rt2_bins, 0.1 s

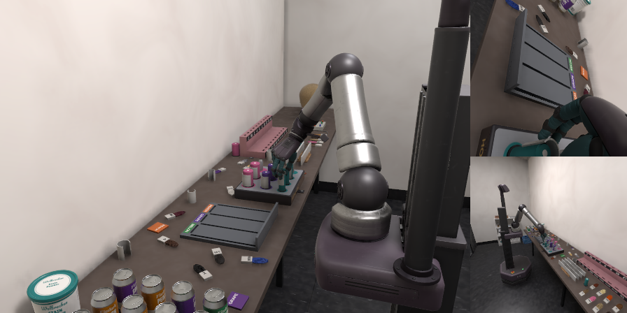R 350 -400 109, 19 -11 -98, 47 88 -1, 25, tips 14 26 124, 24 65 125, 6 67 125, -10 43 56, -22 42 51. Base. Camera 55 900 642, 33 -89 -33, -94 -34 -3

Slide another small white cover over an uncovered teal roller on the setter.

0 128 128 123 128 128 128 230 128 128 128 128 128 128 128 128 128 128 128 128 128 128 128 128 128 128
